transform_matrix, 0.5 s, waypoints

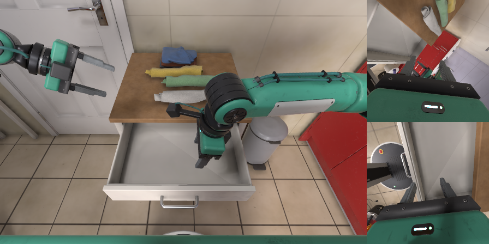R 380 -43 881, 5 17 -98, 100 0 5, 64. L 520 208 1011, 20 -81 -56, 45 -43 78, 64. Base. Head 0 50. Camera 131 1 1307, 64 0 -77, 0 -100 0
right matrix: -0.006 0.999 0.047 0.380 0.985 -0.003 0.172 -0.043 0.172 0.047 -0.984 0.881; gripper: 0.064
left matrix: 0.869 0.453 0.198 0.520 0.407 -0.429 -0.806 0.208 -0.280 0.782 -0.557 1.011; gripper: 0.064
base: 0.000 0.000 0.000
head: 0.000 0.873

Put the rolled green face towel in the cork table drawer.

right matrix: -0.014 0.995 0.103 0.578 0.985 -0.004 0.175 -0.090 0.174 0.104 -0.979 0.917
left matrix: 0.869 0.453 0.198 0.520 0.407 -0.430 -0.806 0.208 -0.280 0.781 -0.558 1.011
